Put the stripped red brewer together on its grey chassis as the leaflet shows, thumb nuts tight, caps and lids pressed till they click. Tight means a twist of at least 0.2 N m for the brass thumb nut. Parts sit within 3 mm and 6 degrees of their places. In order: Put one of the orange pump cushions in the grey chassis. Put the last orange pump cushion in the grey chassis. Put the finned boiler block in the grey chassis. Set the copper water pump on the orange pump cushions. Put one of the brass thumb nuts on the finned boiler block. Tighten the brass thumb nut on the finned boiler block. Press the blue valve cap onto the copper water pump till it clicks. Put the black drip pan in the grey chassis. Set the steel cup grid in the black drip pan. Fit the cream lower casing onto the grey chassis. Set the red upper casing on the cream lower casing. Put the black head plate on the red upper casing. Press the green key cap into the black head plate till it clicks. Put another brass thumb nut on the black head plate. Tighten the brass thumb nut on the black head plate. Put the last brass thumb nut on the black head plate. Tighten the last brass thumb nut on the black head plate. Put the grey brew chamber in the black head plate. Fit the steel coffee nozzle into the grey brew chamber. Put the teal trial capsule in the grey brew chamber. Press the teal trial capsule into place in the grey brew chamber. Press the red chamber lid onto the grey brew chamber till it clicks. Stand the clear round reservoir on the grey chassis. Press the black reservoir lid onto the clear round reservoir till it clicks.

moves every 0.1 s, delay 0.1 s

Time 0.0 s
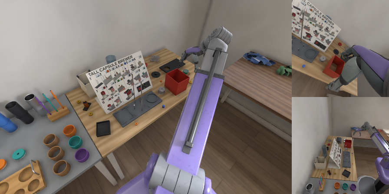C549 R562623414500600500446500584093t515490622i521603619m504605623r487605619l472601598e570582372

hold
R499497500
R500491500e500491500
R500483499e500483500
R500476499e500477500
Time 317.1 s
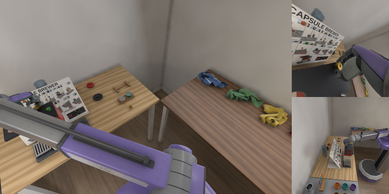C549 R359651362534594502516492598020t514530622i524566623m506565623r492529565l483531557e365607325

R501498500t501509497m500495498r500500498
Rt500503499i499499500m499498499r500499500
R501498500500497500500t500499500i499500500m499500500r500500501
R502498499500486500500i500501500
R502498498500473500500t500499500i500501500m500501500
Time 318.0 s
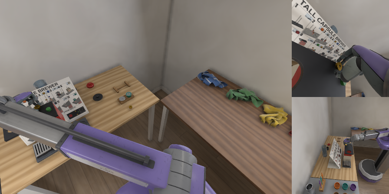C549 R359651362527594522455492589026t515527622i523568623m506568623r492529566l483531557e388608320

R505498498500447501500r499500505l500499505
R505498499500448502500i501500500r499500505l499500508
R505498501500448502500i500501499r500500505
R505499502500447501500r500501503l500501504
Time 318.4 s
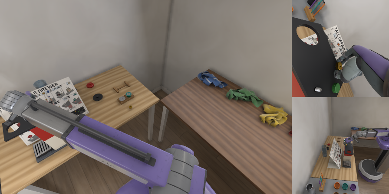C549 R359651361505594535406493532028t515526622i524568623m506569623r492529571l482530563e409608330

R505499503499448501500i500501500m501500500r500501503l500501502
R505499503499449501500l500501502
R504498503499448501500r500501503l500501502
R503498504498448501500r499502503l500501504
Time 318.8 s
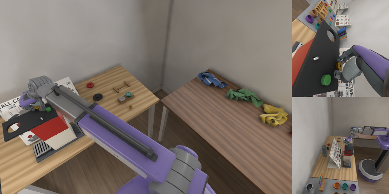C549 R360651362480593530409493459029t515526622i524569623m507569623r492530575l482531566e415608351

R502498504498447501500
R501498504499448500500
R501499504499447499500
R501499504499451499500l500500501
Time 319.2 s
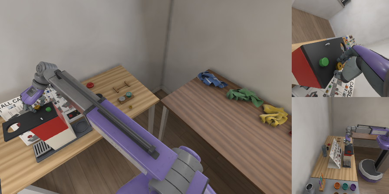C549 R360651362465593507463493407029t515526622i524569623m507569623r491532578l482532570e402607372

R501498503499468500500
hold
R502498500499498499500
hold
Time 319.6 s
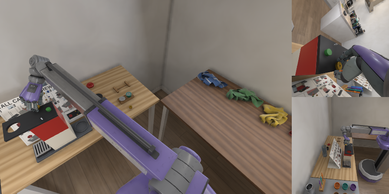C549 R360651362464593493500493400029t515526622i524569623m507569623r491532578l482532570e394607378

R501499500
hold
hold
Rt500504500i500496500m500496500
Rt500505500i500495500m500495500
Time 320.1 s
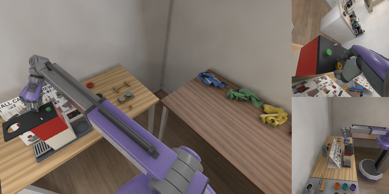C549 R360651363465594493500492400027t515526622i524568623m507568623r491532578l482532570e393607379

Rt500505500i500495500m500495500
R502499500500503500500t500502500i500499500m500498500
R502499499500514500500t501505498i499497499m499497498r500499499l501500500
R502499498500527500500t501509497i499495499m499494498r501499496l501500497
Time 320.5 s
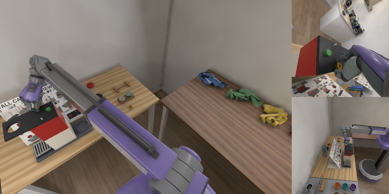C549 R360651363465594494496492400022t515529622i524566623m507567624r491532578l482532570e394607378

R502499497500539500500t502511496i499493498m499493497l502499496
R502499497500548501500r500499496l502499496
R501498496500552501500t502511497i499493499m500493498r500499496l502500496
R501498496500553501500r500499496l501499496
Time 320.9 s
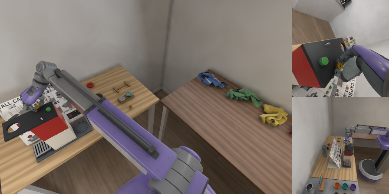C549 R360651362469594514441492420019t514531621i524565623m506566623r492530574l483531565e407608367

R500498497501552501500r500499496l501499496
R499498497501552501500r500499496l500499496
R499499498501552501500t502510497i498492498r500499496
R498499498501551501500r500499496l500500498
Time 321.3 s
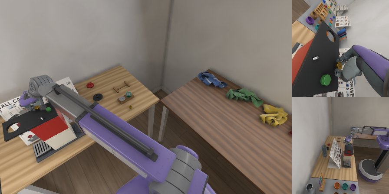C549 R360651362488594531402492484019t514531622i524565623m506566623r492529570l484530560e415608344

R498499499501552500500r500499496l500501498
R498499499501552500500
R498499500502553500500r500500497
R498499501501552499500
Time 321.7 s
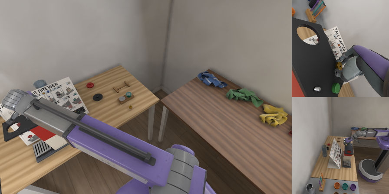C549 R359651362515594530423492563019t514531622i524565623m506566623r492528566l483531557e399608323

R498498502501553499500
R499498503501552499500r500501497
R499499503501553499500
R500499503500550499500
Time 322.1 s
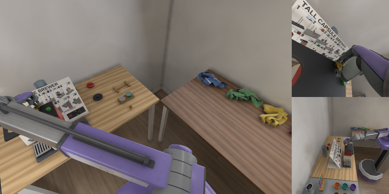C549 R359651362532594511489492599019t515530622i524565623m506565623r492529564l483531557e374607322

R500498502500531499500
R501498500500512498500
hold
Rt502510497i499495499m500496498l501500500
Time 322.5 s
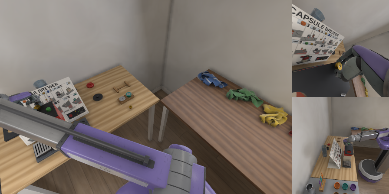C549 R359651362534594502516492598020t514530622i523564623m506565623r492529564l483531557e365607325

R502499499500500500500t501508497i500496499
Rt500503500i500499500m500499500r500500499l500500501
R502498500500497500500t500499500i499500500m500500501r500500501l500500501
R502498499500486500500i499500500m500501500r500500501
R502499498500473500500t500499500i500501500r500500499
